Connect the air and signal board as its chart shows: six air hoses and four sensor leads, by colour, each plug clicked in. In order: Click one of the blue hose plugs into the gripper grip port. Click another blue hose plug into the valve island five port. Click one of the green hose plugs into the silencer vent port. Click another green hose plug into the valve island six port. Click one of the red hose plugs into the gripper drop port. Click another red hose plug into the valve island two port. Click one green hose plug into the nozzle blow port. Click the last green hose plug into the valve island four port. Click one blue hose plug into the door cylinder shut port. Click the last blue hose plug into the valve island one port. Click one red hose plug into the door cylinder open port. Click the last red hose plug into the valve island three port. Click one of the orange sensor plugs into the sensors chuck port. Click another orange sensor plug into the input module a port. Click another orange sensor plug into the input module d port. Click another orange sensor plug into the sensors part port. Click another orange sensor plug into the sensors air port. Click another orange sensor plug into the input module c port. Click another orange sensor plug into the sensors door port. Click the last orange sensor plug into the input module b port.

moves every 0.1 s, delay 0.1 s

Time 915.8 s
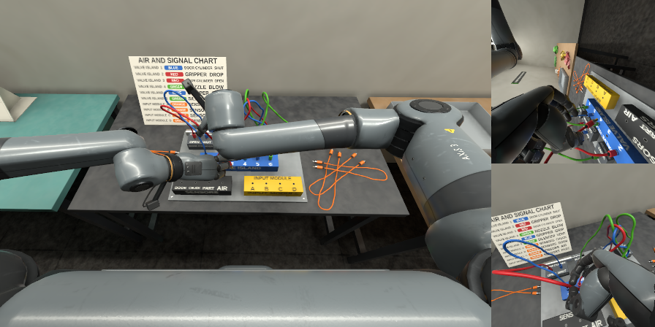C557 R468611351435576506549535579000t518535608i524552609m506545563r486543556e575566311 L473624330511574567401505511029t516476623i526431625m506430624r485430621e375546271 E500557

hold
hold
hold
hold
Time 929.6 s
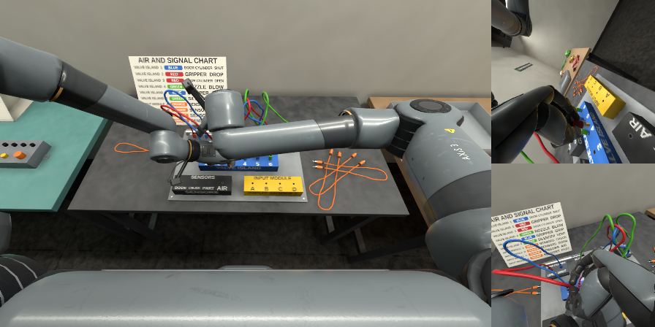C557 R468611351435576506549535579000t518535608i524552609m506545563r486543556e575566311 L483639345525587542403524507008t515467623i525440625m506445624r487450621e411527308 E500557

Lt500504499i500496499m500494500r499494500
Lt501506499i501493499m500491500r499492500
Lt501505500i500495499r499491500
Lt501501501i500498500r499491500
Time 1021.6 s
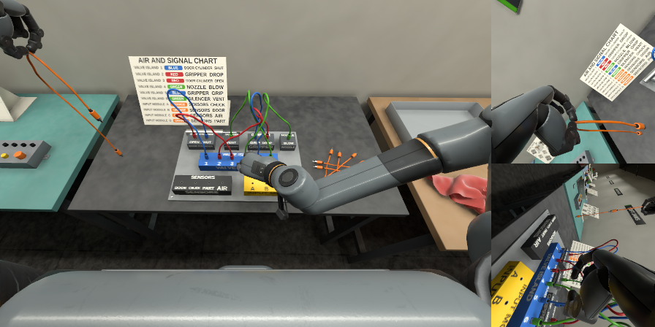C557 R507631334517573566405495530009t518528607i526564609m506544575r487540566e600551299 L380557360466594500502500400000t518462608i524448609m506455563r486457556e375524250 E500557

hold
hold
hold
hold
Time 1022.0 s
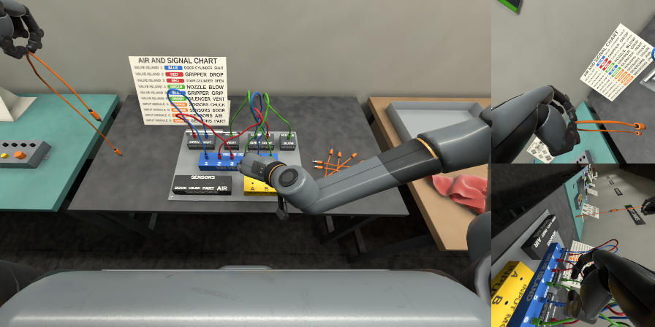C557 R507631334517573566405495530009t518528607i526564609m506544575r487540566e600551299 L380557360466594500502500400000t518462608i524448609m506455563r486457556e375524250 E500557

hold
hold
hold
hold
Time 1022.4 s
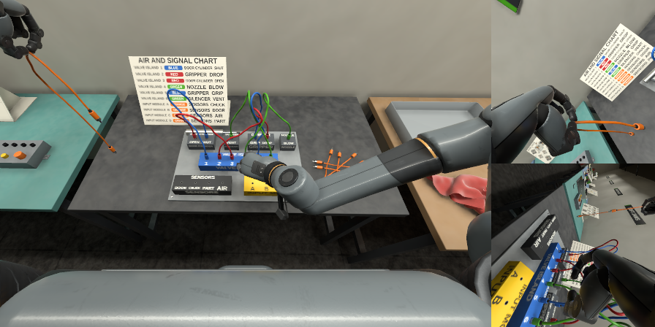C557 R507631334517573566405495530009t518528607i526564609m506544575r487540566e600551299 L380557360466594500502500400000t518462608i524448609m506455563r486457556e375524250 E500557

hold
hold
hold
hold
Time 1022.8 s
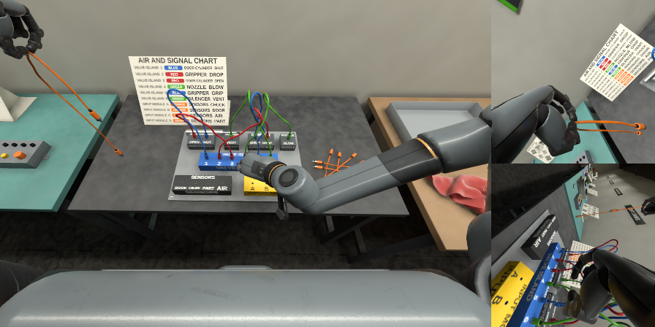C557 R507631334517573566405495530009t518528607i526564609m506544575r487540566e600551299 L380557360466594500502500400000t518462608i524448609m506455563r486457556e375524250 E500557

hold
hold
hold
hold
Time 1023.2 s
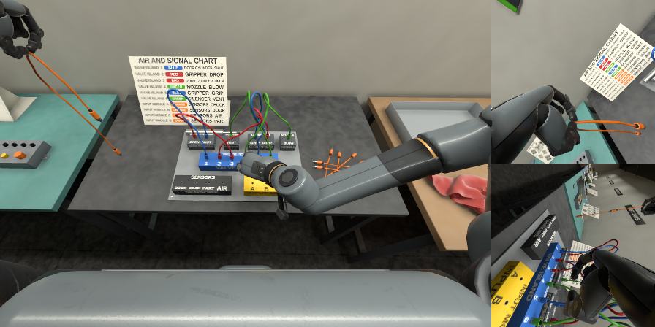C557 R507631334517573566405495530009t518528607i526564609m506544575r487540566e600551299 L380557360466594500502500400000t518462608i524448609m506455563r486457556e375524250 E500557

hold
hold
hold
hold
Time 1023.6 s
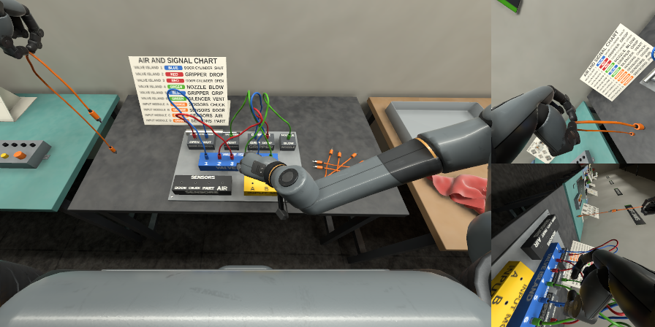C557 R507631334517573566405495530009t518528607i526564609m506544575r487540566e600551299 L380557360466594500502500400000t518462608i524448609m506455563r486457556e375524250 E500557

hold
hold
hold
hold
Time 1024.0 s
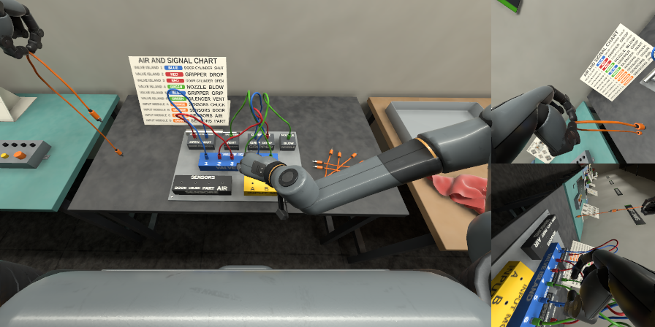C557 R507631334517573566405495530009t518528607i526564609m506544575r487540566e600551299 L380557360466594500502500400000t518462608i524448609m506455563r486457556e375524250 E500557

hold
B498500500
B489500500
B474500500
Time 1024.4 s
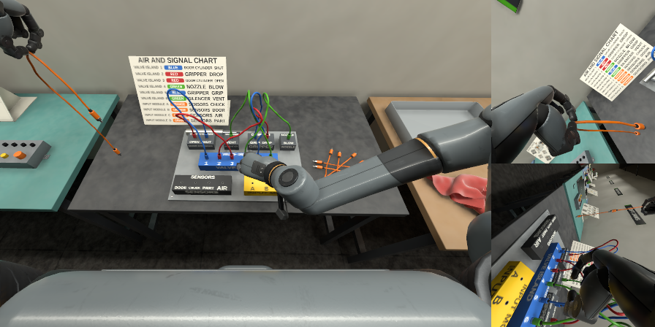C557 R507631334517573566405495530009t518528607i526564609m506544575r487540566e600551299 L380557360466594499502500400000t518462608i524448609m506455563r486457556e375524250 E500557

B461500502
B457500504
B463500504
B478500503
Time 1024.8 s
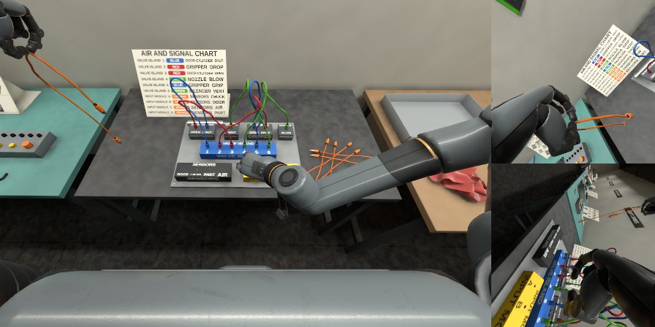C557 R507631335516573566405494530009t518528607i526564609m506544575r487540566e600551303 L380556361466594500502501400000t518462608i524448609m506455563r486457556e374524254 E500557

hold
hold
hold
L501499499
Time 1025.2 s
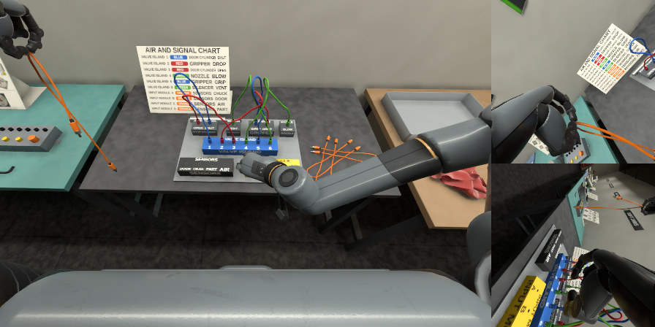C557 R507632334517574566405495530009t518528607i526564609m506544575r487540566e600551298 L380557360466594499502500400000t518462608i524448609m506455563r486457556e375523248 E500557

hold
hold
hold
hold
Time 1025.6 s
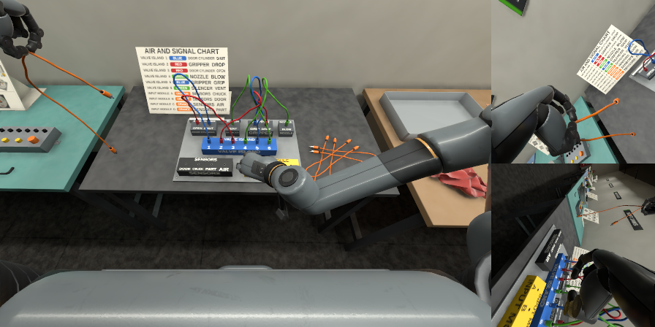C557 R507631335516573566405494530009t518528607i526564609m506544575r487540566e600551301 L380556361466594500502501400000t518462608i524448609m506455563r486457556e374524251 E500557

hold
hold
hold
hold
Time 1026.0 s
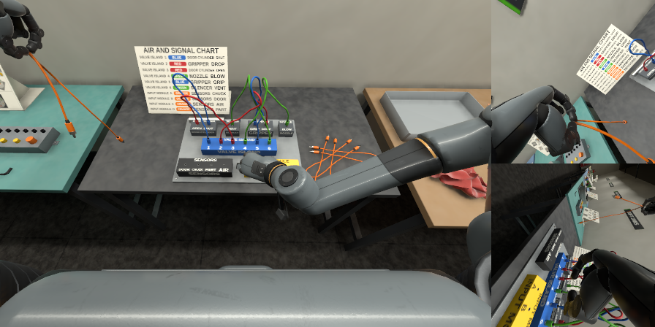C557 R507631334517573566405495530009t518528607i526564609m506544575r487540566e600551299 L380557360466594499502500400000t518462608i524448609m506455563r486457556e375524250 E500557

hold
hold
hold
hold
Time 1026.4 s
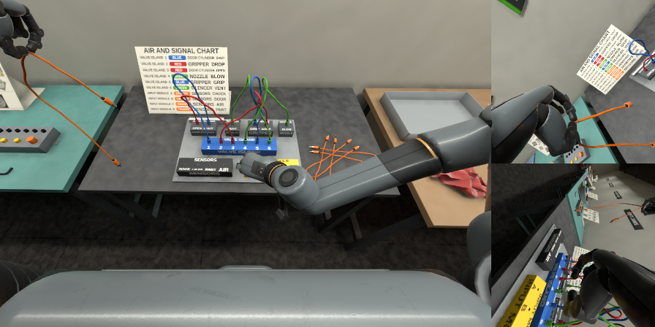C557 R507631334517573566405495530009t518528607i526564609m506544575r487540566e600551299 L380557360466594500502500400000t518462608i524448609m506455563r486457556e375524250 E500557

hold
hold
hold
hold
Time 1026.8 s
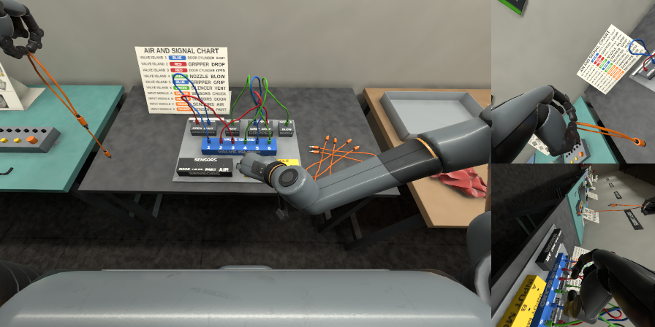C557 R507631334517573566405495530009t518528607i526564609m506544575r487540566e600551300 L380557360466594500502500400000t518462608i524448609m506455563r486457556e375524250 E500557

hold
hold
hold
hold
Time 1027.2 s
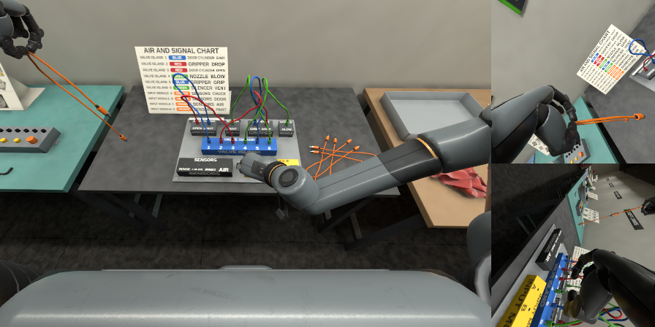C557 R507631334517573566405495530009t518528607i526564609m506544575r487540566e600551299 L380557360466594500502500400000t518462608i524448609m506455563r486457556e375524250 E500557

hold
hold
hold
hold
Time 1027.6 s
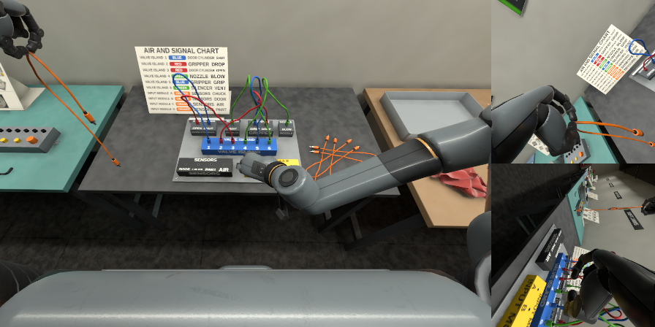C557 R507631334517573566405495530009t518528607i526564609m506544575r487540566e600551299 L380557360466594500502500400000t518462608i524448609m506455563r486457556e375524250 E500557

hold
hold
hold
hold
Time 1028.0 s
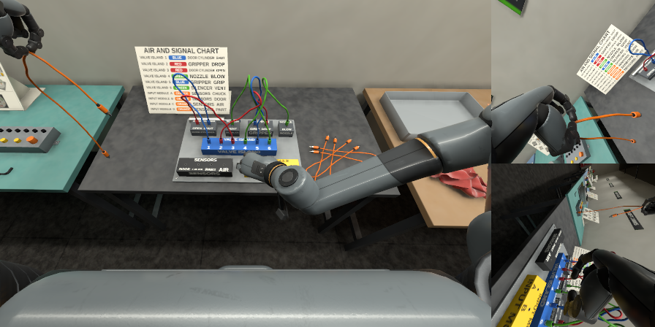C557 R507631334517573566405495530009t518528607i526564609m506544575r487540566e600551299 L380557360466594500502500400000t518462608i524448609m506455563r486457556e375524250 E500557

hold
hold
hold
hold
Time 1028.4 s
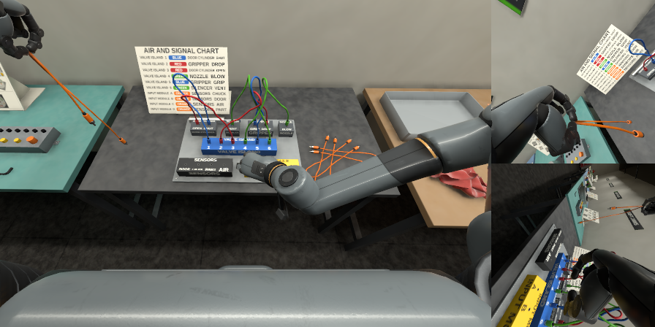C557 R507631334517573566405495530009t518528607i526564609m506544575r487540566e600551299 L380557360466594500502500400000t518462608i524448609m506455563r486457556e375524250 E500557

hold
hold
hold
hold
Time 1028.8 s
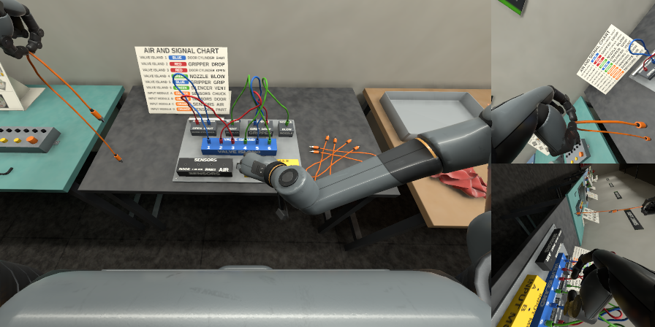C557 R507631334517573566405495530009t518528607i526564609m506544575r487540566e600551299 L380557360466594500502500400000t518462608i524448609m506455563r486457556e375524250 E500557

hold
hold
hold
hold
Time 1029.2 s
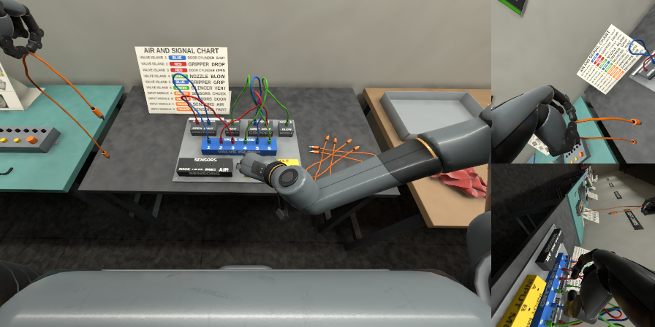C557 R507631334517573566405495530009t518528607i526564609m506544575r487540566e600551299 L380557360466594500502500400000t518462608i524448609m506455563r486457556e375524250 E500557

hold
Ri500501501
Rt500496505i500506508m500500507r500500502
Rt499483514i501520516m500508528r501498516
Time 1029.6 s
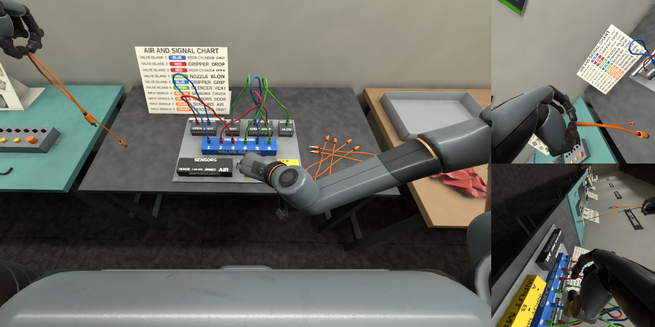C557 R507631334517573566405495530010t518528607i526565609m506544575r487540567e600551299 L380557360466594500502500400000t518462608i524448609m506455563r486457556e375524250 E500557

Rt499469515i503534514m500535545r499518544
Rt500464509i503531507m500559541r497549552
Rt501475502i502521499m500554522r495565537
Rt501488499i501509498m500529505r496546513
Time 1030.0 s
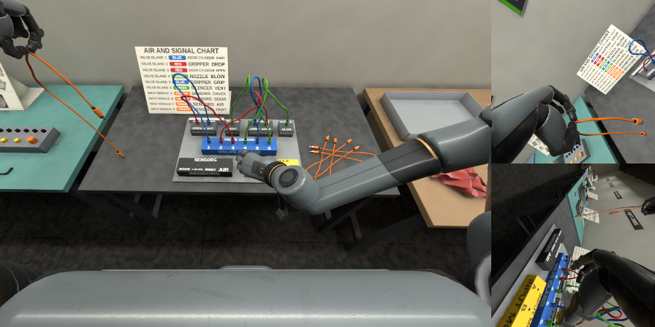C557 R507631334517573566405495530082t517495623i529601625m506585624r486567618e600551299 L380557360466594500502500400000t518462608i524448609m506455563r486457556e375524250 E500557

Rt500496499m500513500r498524500
Rm500505500r499510498
hold
hold
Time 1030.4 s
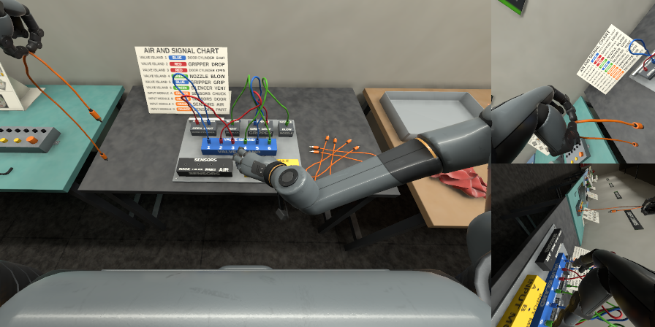C557 R507631334516573566405495530096t517488622i529606623m506606625r482605622e600551299 L380557360466594500502500400000t518462608i524448609m506455563r486457556e375524250 E500557

hold
Rr500501500
hold
hold
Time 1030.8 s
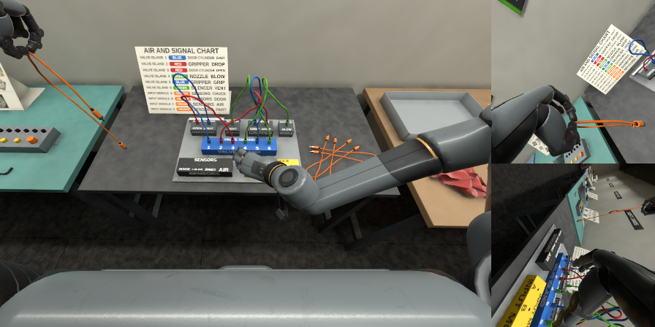C557 R507631334517573566405495530096t517487622i529606623m506607625r482607621e600551299 L380557360466594500502500400000t518462608i524448609m506455563r486457556e375524250 E500557

hold
hold
hold
hold
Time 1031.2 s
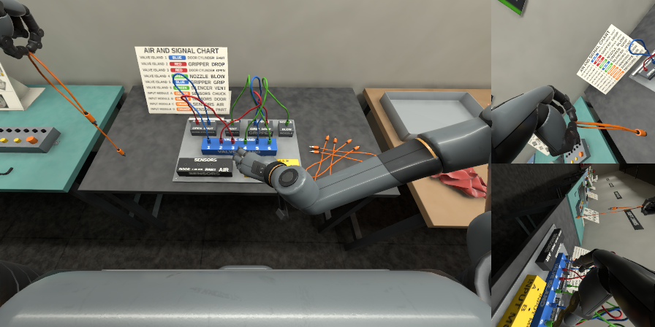C557 R507631334517573566405495530096t517487622i529606623m506607625r482607621e600551299 L380557360466594500502500400000t518462608i524448609m506455563r486457556e375524250 E500557

hold
hold
hold
hold
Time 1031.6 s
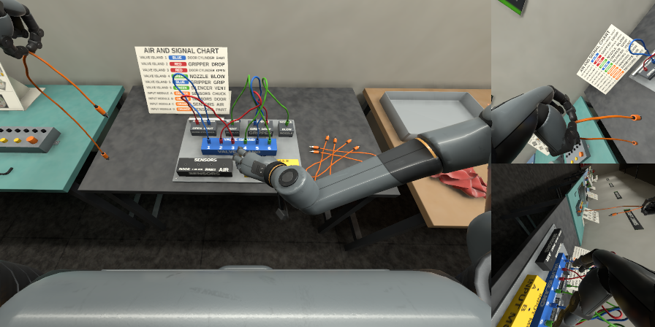C557 R507631334517573566405495530096t517487622i529606623m506607625r482607621e600551299 L380557360466594500502500400000t518462608i524448609m506455563r486457556e375524250 E500557

hold
hold
hold
hold
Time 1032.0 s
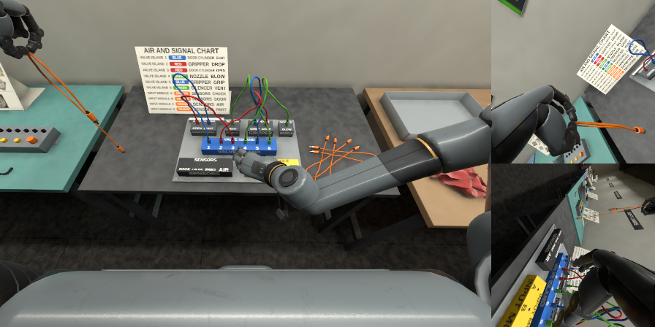C557 R507631334517573566405495530096t517487622i529606623m506607625r482607621e600551299 L380557360466594500502500400000t518462608i524448609m506455563r486457556e375524250 E500557

hold
hold
hold
hold
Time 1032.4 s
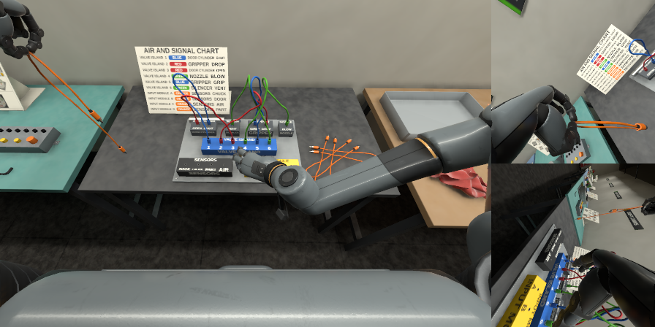C557 R507631334517573566405495530096t517487622i529606623m506607625r482607621e600551299 L380557360466594500502500400000t518462608i524448609m506455563r486457556e375524250 E500557

hold
hold
hold
hold
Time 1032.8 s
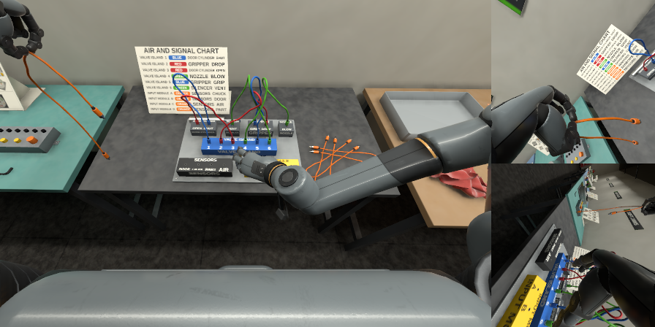C557 R507631334517573566405495530096t517487622i529606623m506607625r482607621e600551299 L380557360466594500502500400000t518462608i524448609m506455563r486457556e375524250 E500557

hold
hold
hold
hold
